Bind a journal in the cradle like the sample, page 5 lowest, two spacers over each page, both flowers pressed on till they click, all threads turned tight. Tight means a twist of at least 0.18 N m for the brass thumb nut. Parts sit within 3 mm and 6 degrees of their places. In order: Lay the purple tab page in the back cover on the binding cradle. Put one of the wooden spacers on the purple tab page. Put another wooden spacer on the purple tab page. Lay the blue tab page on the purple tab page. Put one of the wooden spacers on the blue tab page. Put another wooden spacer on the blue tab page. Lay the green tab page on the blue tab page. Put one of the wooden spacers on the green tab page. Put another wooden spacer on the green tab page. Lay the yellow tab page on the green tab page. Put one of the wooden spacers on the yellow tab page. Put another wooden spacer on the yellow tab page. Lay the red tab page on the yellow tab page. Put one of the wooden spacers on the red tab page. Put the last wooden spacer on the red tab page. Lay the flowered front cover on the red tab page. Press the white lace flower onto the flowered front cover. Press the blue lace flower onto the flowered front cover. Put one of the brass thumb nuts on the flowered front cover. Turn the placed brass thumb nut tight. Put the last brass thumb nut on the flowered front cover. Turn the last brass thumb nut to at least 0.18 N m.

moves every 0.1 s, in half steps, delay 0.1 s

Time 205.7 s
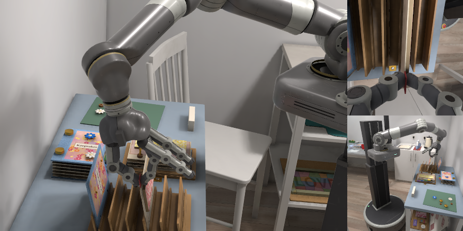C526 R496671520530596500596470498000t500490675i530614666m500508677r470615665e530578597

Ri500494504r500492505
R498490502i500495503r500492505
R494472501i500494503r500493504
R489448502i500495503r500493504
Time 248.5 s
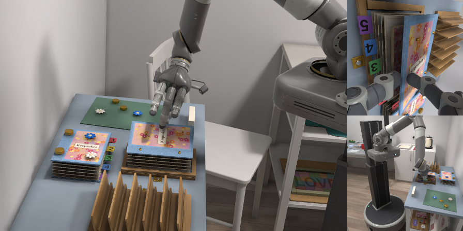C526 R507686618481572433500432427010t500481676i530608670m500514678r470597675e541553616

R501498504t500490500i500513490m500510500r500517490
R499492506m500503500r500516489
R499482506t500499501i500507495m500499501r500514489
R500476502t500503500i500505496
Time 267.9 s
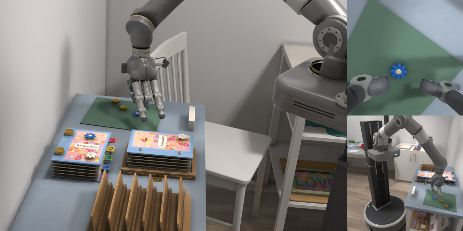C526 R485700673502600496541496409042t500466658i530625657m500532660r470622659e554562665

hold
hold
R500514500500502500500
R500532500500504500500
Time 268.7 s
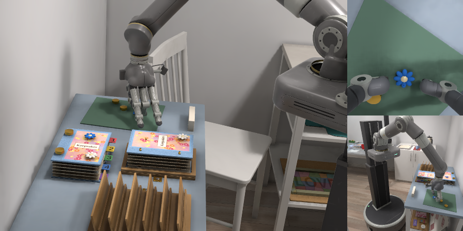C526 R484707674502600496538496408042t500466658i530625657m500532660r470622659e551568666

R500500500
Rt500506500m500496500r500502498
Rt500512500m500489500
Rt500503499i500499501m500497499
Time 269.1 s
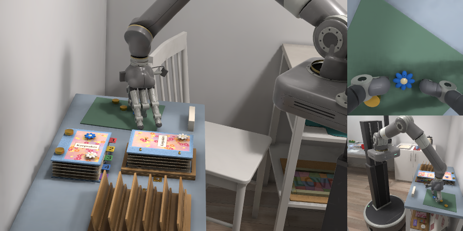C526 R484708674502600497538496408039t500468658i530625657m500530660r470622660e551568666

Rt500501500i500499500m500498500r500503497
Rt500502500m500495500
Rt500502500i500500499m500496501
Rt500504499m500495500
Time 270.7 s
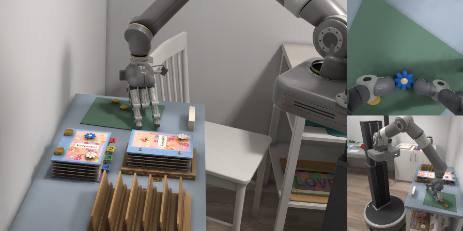C526 R484705674502600497538496408025t500473658i530606670m500522660r470608670e552565666

R504440470500506500500i500492504r500498501
R510450437500512500500i500491504r500496502
R515466405500518500500
R516474389500518498500i500496502r500496502
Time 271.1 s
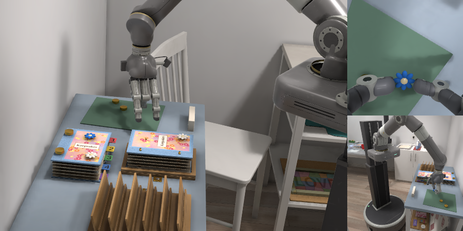C526 R486694660501600497530497405025t500473658i530596675m500522660r470604672e555554658

R519476387500518498500r500495502
R518478389500520500500
R518478389498520500500r500495502
R516476389498518500500r500495502
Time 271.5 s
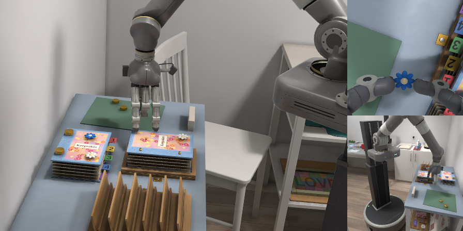C526 R490689635500600497515497401025t500473658i530595676m500522660r470599674e554545644

R516476389500518500500
R517478393500518500500
R518482401498516500500
R512486425498514498500
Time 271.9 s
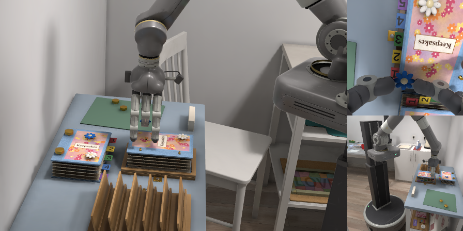C526 R494684614499600497503497400025t500473658i530595676m500522660r470595676e555540633

R508490453498508498500
R503494476498504500500
hold
hold
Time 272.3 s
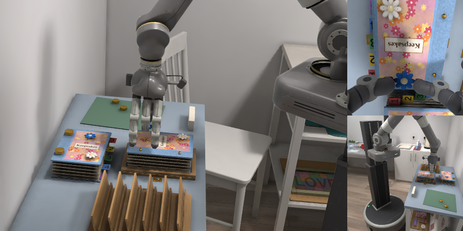C526 R495683604500600496497496400025t500473658i530595676m500522660r470595676e555538626

hold
R500516502500498500500
R500530502
R498532502500498500500
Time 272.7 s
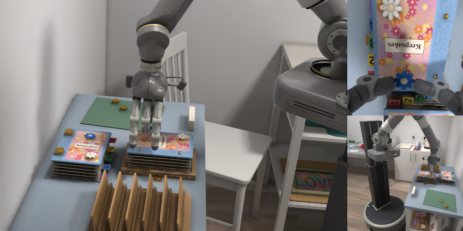C526 R495686605500600496498496400025t500473658i530595676m500522660r470595676e553540627

R498528500
R502522498
R502516500t500504499m500494498
R500510500t500501499m500498499
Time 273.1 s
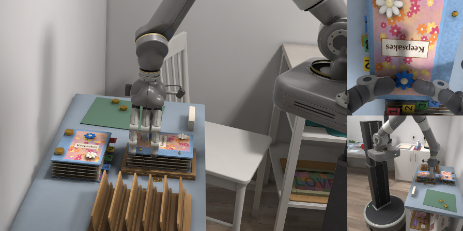C526 R495691605500600496499496400025t500473658i530595676m500522660r470595676e551542627

Rt500499500m500501500
R500500500t500497500m500502500
Rt500496500m500504500
Rt500494500i500505498m500507500r500505497
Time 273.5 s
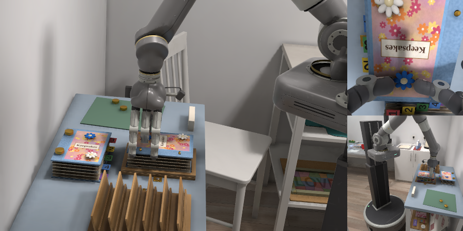C526 R495692605500600496499496400029t500471658i530595676m500524660r470595676e550543626

Rt500496500i500517491m500506500r500515492
Ri500520489r500517491
Ri500519488m500502500r500521487
Ri500515489r500516489
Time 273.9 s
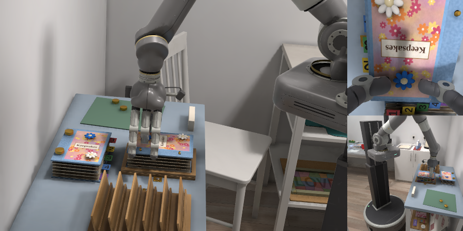C526 R495692605500600496499496400038t500468658i530611667m500529660r470610668e550543627

Ri500510492r500511491
Rr500506495
Ri500503497
hold
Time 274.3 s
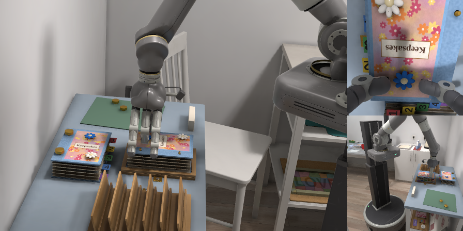C526 R495692605500600496499496400039t500467658i530623658m500530660r470624657e550543627

hold
R500492500504500501500
R500486498508500500500t500505500m500496500
R502488498t500513500m500488500
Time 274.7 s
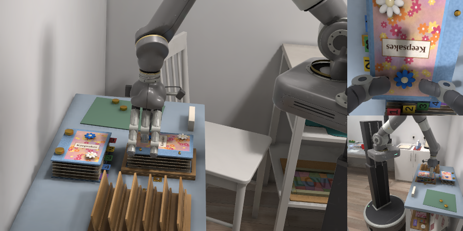C526 R495690605500600499499499400038t500468658i530624657m500529660r470624657e551542624

Rm500488500
R500500502t500510500m500488500
Rt500508500m500495500
Rt500506500m500495500
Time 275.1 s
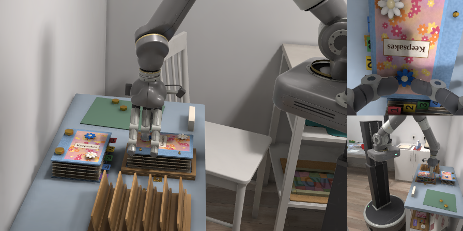C526 R495690605500600500499500400013t500480659i530624657m500516660r470624657e551541624

Rt500497498i500499501m500496498
Rt500500499i500501500m500497500
Rm500499499
Rt500503499i500497503m500497499r500498501
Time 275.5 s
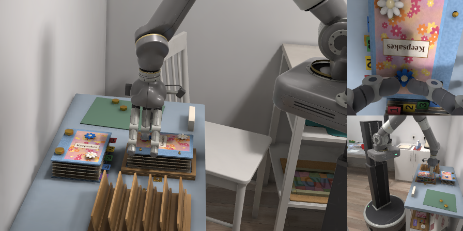C526 R495690605500600500499500400009t500481658i530626656m500513660r470624657e551541624

Rt500501500i500499501m500499500r500500499
Rt500502499i500499500m500497499r500499500
R500502500t500503500i500502498m500501501r500502498
R500510500t500502500i500501499m500499500r500501500
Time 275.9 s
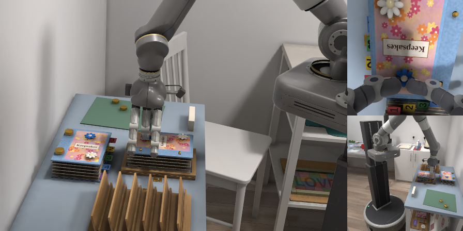C526 R495690605500600500499500400005t500483657i530623658m500511659r470623658e551542624

R500520500i500502498m500502501r500502499
R502524500
R502528500t500500501
R502536498t500499502
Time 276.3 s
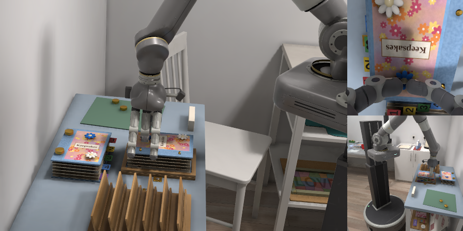C526 R495692605500600500498500400004t500485656i530624657m500511658r470625656e550543623

R502542498t500500502i500498502m500498502r500498502
R502542498t500502502i500494505m500496501r500494505
Rt500502502i500493506m500496502r500490508
Ri500492506
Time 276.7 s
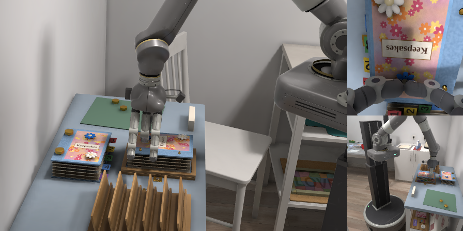C526 R495693605499600501498501400000t500486652i530620661m500507653r470620661e549544623

Ri500492506r500492506
R505534497r500494505
R505522497t500497505i500499501m500505505r500499501
R505506497t500490506i500507495m500513506r500507495
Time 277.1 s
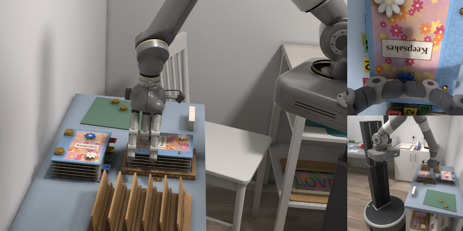C526 R495693605499600501498501400000t500487652i530613666m500507653r470613667e549544623

R505484497t500487506i500511492m500518507r500511491
R504464499t500485505i500510492m500519506r500512490
R502458500t500489503r500508493
R500466500t500495502i500502498m500504501
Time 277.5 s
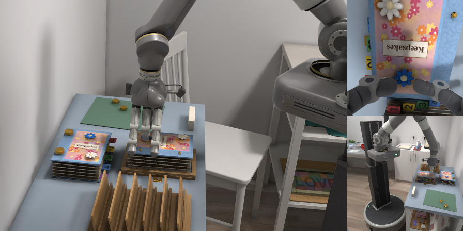C526 R495687604500600500499500400028t500473657i530624658m500525660r470624658e553540624

R498484500t500499501
R498496502
hold
hold
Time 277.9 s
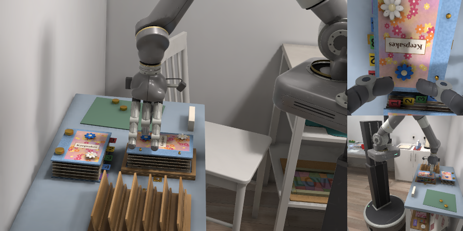C526 R495685605500600500499500400030t500472658i530624657m500526660r470625657e554539624

hold
Rt500493508i500495504m500507507r500495504
Rt500475517i500485511m500527517r500485511
Rt500452520i500474518m500550519r500474518
Rt500447512i500472517m500555510r500472517
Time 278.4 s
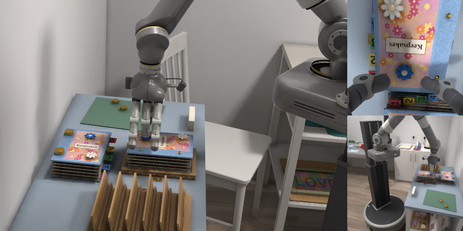C526 R495685605500600500499500400076t500452674i530612667m500551677r470612667e554539624

Ri500479511r500479511
Rt500479498
Rt500488497m500506499
hold
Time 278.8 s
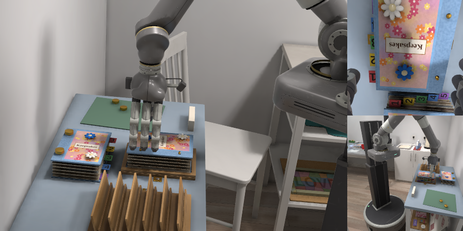C526 R495685605500600500499500400152t500412677i530591678m500589679r470591678e554539624

R500496500t500501498i500495500m500496499r500495500
R499478504t500510499i500487500m500488499r500488500
R497462514t500511499i500487500m500489499r500488500
R489474541t500510500i500488500m500489500r500489500
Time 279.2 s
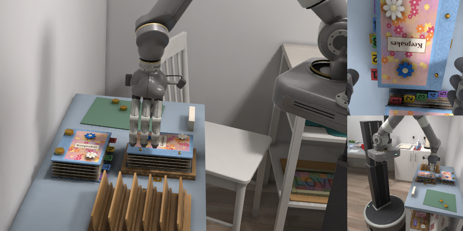C526 R495681605500600500499500400142t500416676i530582678m500581678r470582678e555537624

R479498567t500508500i500488500m500488500r500489500e498506526
R474514580t500507500i500488500m500488500r500489500
R474518580t500506500i500488500m500488500r500489500
R478520579500502500500t500506499i500488500m500488500r500489500
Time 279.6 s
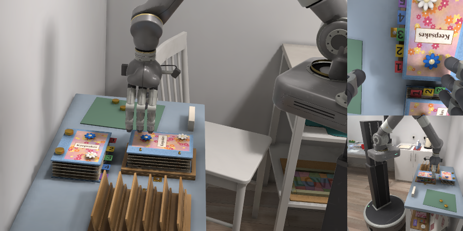C526 R490681622501600500499500400117t500426676i530566678m500566678r470567678e555539632

R478520579t500507499i500488500m500488500r500489500
R477520579t500508500i500488500m500488500r500489500
R475520578t500510500i500488500m500488500r500488500
R477520579t500510500i500488500m500488500r500488500
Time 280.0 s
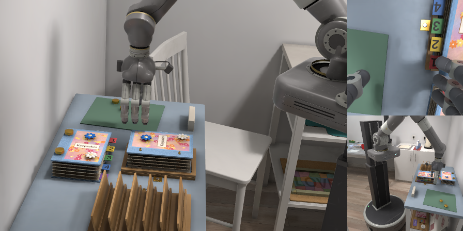C526 R485685638501600500498500400098t500432676i530553678m500554678r470556678e553544639

R477520579t500511500i500488500m500488500r500488500
R477520579502502502500t500511500i500488500m500488500r500488500
R477520579t500511500i500488500m500488500r500488500
R477518579t500510500i500488500m500488500r500488500
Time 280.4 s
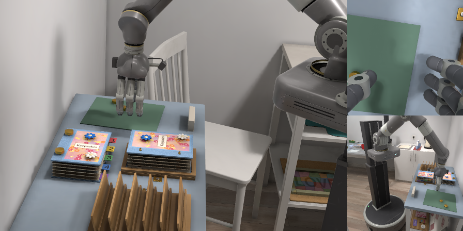C526 R479691657500600500497500400069t500446676i530538678m500538678r470540678e550553650

R477518579500502500500t500511500i500495500m500495500r500488500
R477520579t500512500i500495500m500495500r500494500
R477520575t500512500i500497500m500497500r500495500
R482516566t500512500r500498500
